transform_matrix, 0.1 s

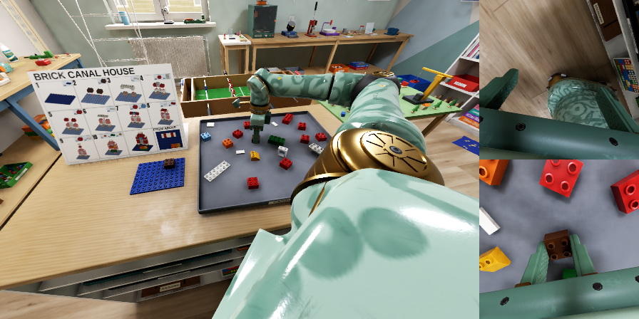R 391 -543 822, 0 0 -100, 38 -92 0, 31. L 396 239 666, 0 0 -100, 0 -100 0, 110. Base. Head -58 46. Camera 175 -68 1229, 37 -59 -72, -85 -53 0
right matrix: 0.924 0.383 -0.002 0.391 0.383 -0.924 0.002 -0.543 -0.001 -0.003 -1.000 0.822; gripper: 0.031
left matrix: 1.000 0.001 -0.002 0.396 0.001 -1.000 0.000 0.239 -0.002 0.000 -1.000 0.666; gripper: 0.110
base: 0.000 0.000 0.000
head: -1.012 0.803

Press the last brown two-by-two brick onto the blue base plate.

right matrix: 0.920 0.391 -0.003 0.401 0.391 -0.920 0.002 -0.529 -0.002 -0.003 -1.000 0.848; gripper: 0.019
